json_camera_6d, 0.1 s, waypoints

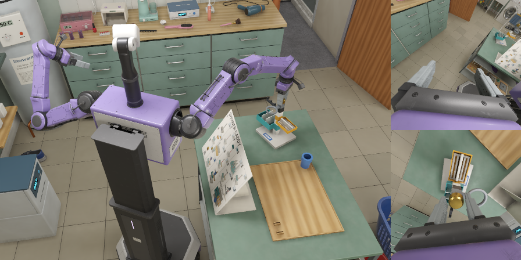R 440 -154 1782, 2 71 70, -58 58 -57, 43. L -572 -348 1793, 70 15 70, 55 50 -67, 94. Base. Camera 1419, -3 -71 -70
{"right": {"position": [0.440, -0.154, 1.782], "rotation": [0.812, 0.396, -0.428, -0.583, 0.581, -0.568], "gripper": 0.043}, "left": {"position": [-0.572, -0.348, 1.793], "rotation": [0.446, -0.854, -0.268, 0.554, 0.498, -0.667], "gripper": 0.094}, "base": [0.000, 0.000, 0.000]}

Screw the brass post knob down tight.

{"right": {"position": [0.440, -0.154, 1.782], "rotation": [0.983, -0.149, 0.112, 0.184, 0.685, -0.705], "gripper": 0.043}, "left": {"position": [-0.571, -0.348, 1.793], "rotation": [0.446, -0.854, -0.268, 0.555, 0.498, -0.667], "gripper": 0.094}, "base": [0.000, 0.000, 0.000]}
